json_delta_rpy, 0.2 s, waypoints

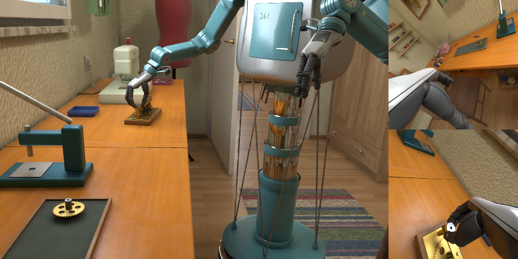R 386 -460 85, -1 -2 -100, 94 -33 0, 19, tips 15 30 124, 23 63 125, 6 64 125. L 406 318 270, 0 0 -100, -98 -19 0, 96, tips 15 12 123, 21 -106 124, 4 -106 125. Base. Camera 1175 748 413, -65 -71 -29, -74 67 2

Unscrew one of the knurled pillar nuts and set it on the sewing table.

{"right": {"position": {"x": 0.6, "y": -1.0, "z": 1.0}, "rotation": {"roll": 1.1, "pitch": 0.0, "yaw": 22.0}, "grip": 0.04, "thumb": {"thumb_x": 0.9, "thumb_y": 11.2, "thumb_z": -2.9}, "index": {"index_x": -0.4, "index_y": -4.0, "index_z": -1.5}, "middle": {"middle_x": -0.1, "middle_y": -5.4, "middle_z": -2.0}}, "left": {"position": {"x": 0.6, "y": 0.0, "z": 0.0}}, "base": {"forward": 0.0, "left": 0.1, "turn_left": 0.0}}
